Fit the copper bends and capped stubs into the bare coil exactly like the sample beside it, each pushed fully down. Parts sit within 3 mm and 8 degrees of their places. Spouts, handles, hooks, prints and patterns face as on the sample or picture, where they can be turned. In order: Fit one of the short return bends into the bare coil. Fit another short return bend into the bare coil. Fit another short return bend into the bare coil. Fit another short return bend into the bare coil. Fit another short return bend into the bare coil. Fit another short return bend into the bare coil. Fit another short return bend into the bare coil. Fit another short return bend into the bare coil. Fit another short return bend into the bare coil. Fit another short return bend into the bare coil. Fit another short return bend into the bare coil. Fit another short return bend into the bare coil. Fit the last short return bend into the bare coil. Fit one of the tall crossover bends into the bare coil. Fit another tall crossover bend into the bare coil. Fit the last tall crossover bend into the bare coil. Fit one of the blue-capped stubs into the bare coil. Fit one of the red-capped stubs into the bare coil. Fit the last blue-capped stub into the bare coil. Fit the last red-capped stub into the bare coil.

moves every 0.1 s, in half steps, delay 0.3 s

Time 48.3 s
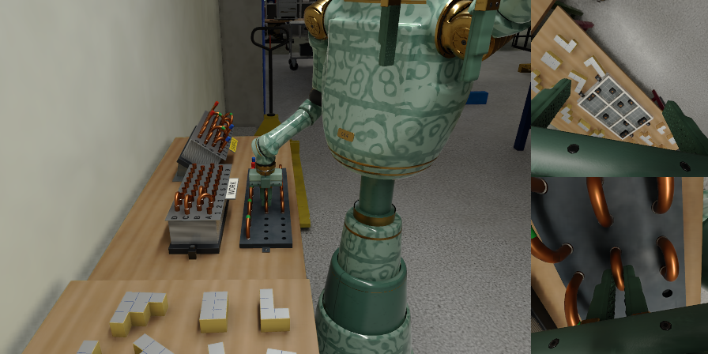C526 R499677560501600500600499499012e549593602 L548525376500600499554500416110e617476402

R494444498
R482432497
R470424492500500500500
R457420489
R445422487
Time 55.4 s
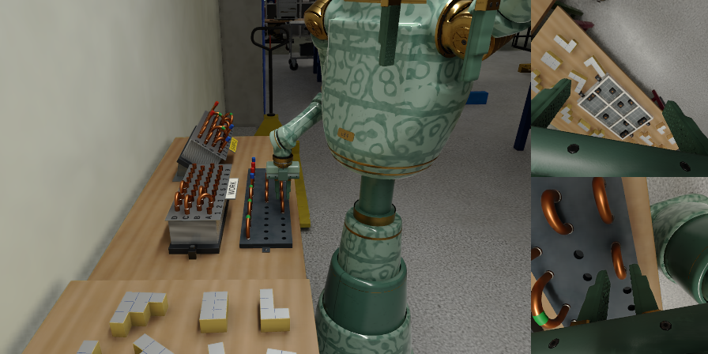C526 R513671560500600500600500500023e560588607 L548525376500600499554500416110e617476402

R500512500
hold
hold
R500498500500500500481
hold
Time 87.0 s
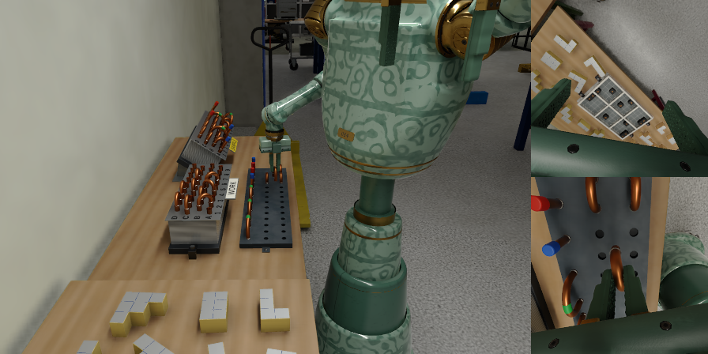C526 R506659596500600500598500521012e566573622 L548525376500600499554500416110e617476402

R418460467498466500500e407498506
R414464467500464500500e404500498
R412470465500464500500e406502490
R412476465500466500500e409502480
R412482467500466502500e416504473
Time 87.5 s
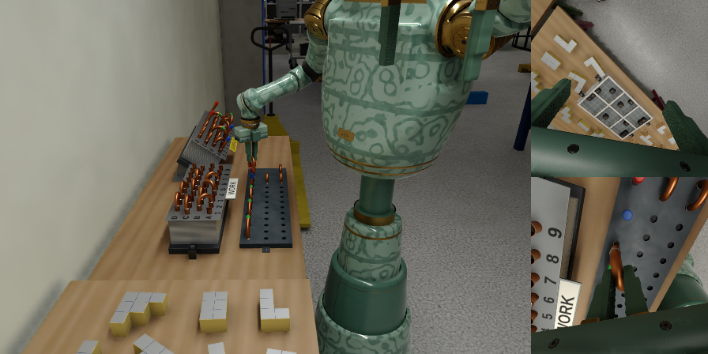C526 R484646587501600500585499553012e544572627 L548525376500600499554499416110e617476402

R416490467498466502500e426510463
R424498469498466500500e438514458
R439506476500470502500
R459512483500476502500
R481508491500486502500
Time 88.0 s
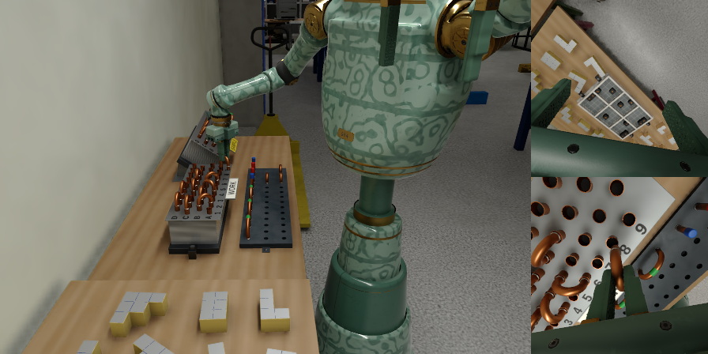C526 R460641578501600500563499578012e519574621 L548525376500600499554499416110e617476402

hold
hold
hold
hold
R502506500500500498500
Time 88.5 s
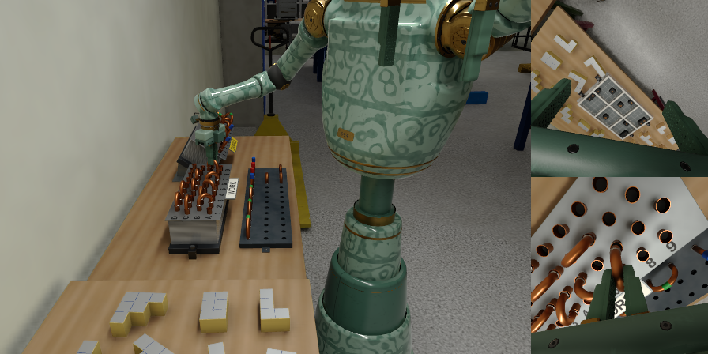C526 R453643575500600500550500586012e512576614 L548525376500600499554500416110e617476402

R502512500502500496500
R502514500
R500516500
R500518500
R500520500
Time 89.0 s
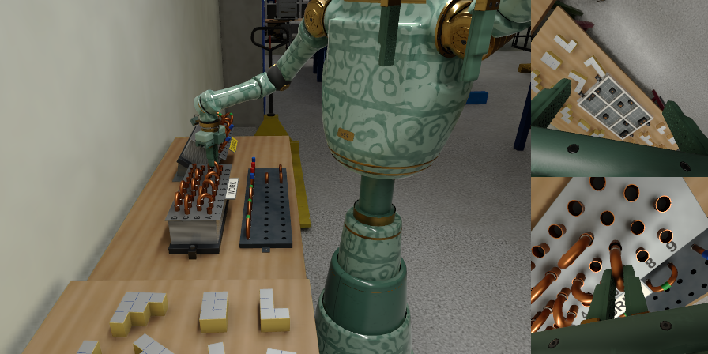C526 R453645575502600501550498586012e512577613 L548525376500600499554500416110e617476402

R504526502
R504528502
R506528502
hold
R506530502
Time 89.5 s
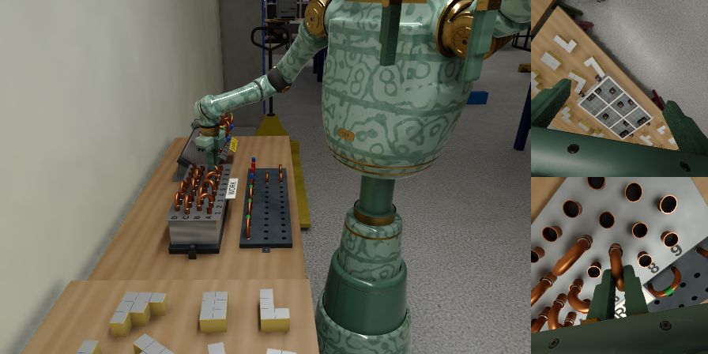C526 R453648575501600501550499586012e512578611 L549525376500600499554500416110e617476402

hold
R506526502
R504516502
R502506500500500498510
R502502500500500498509
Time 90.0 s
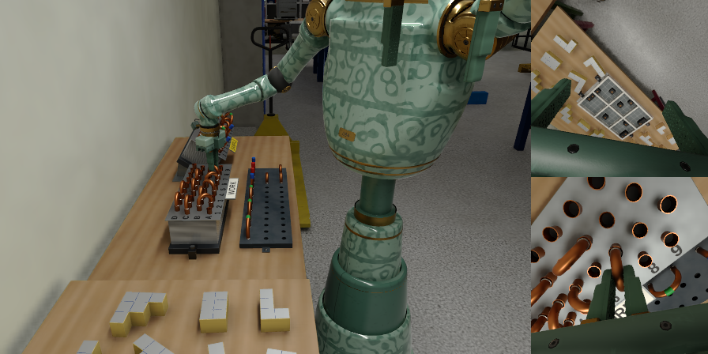C526 R453648575501600501550499586012e512578611 L549526376500600499554500416110e617476402

hold
hold
R502494500
R500474500e502494508
R502456504500502500500e501486518
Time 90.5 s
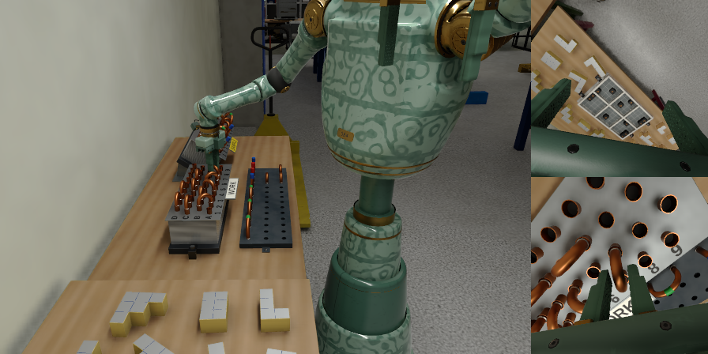C526 R453649575502600501550498586021e512578611 L548525376500600499554499416110e617476402

R521462521500514500500e516478533
R542478539500528500506
R557498554500536500500
R564512562500536500500e567484546
R566520562500536500500e576490537
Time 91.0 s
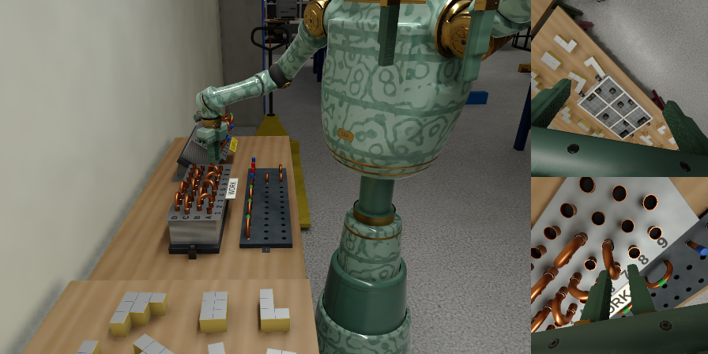C526 R456642578501600501557498582023e513575616 L548525376500600499554500416110e617476402

R566526560500536500500e577494527
R564530560500534500500e577496519
R564534562500534500500e577500511
R562536560500536500500e574502503
R563540558502536500500e572504496
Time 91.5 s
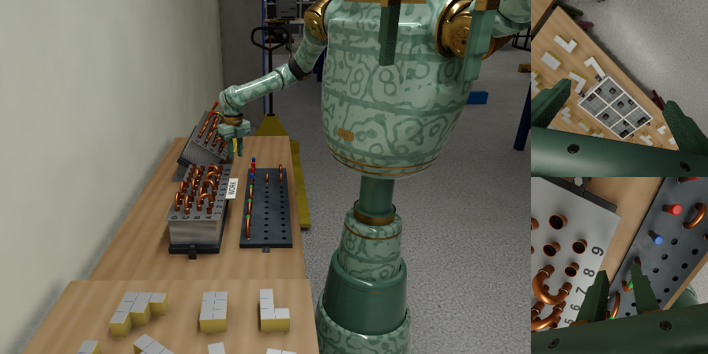C526 R473646594501600500581499558027e531571627 L548525376500600499554500416110e617476402

R561546556502534500500e565508490
R557550554500534500500
R551554547500536500500
R546556541502536500500
R532552530502530502500
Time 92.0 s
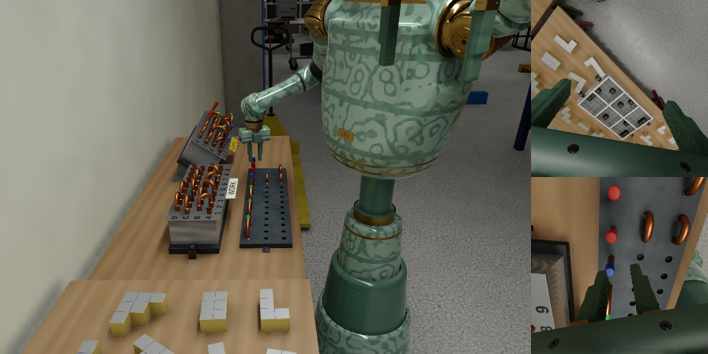C526 R490657610501600500596499528027e552572627 L548525376500600499554500416110e617476402

R521542519500524502500
R511524509500514500500
hold
hold
hold
